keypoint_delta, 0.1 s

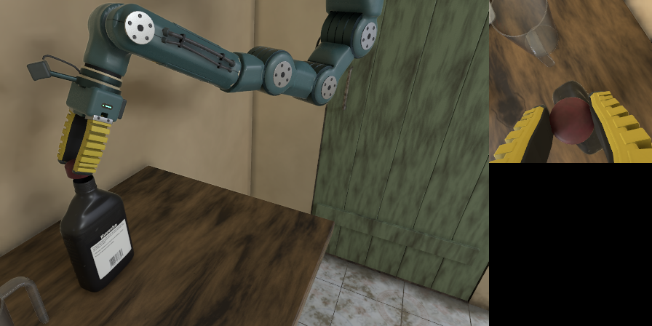R -280 256 452, -32 87 -38, -77 0 64, 36. Base. Camera 1389, 0 48 88, 100 -1 0

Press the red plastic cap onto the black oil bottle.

R500510500493499506507499494 B500500500
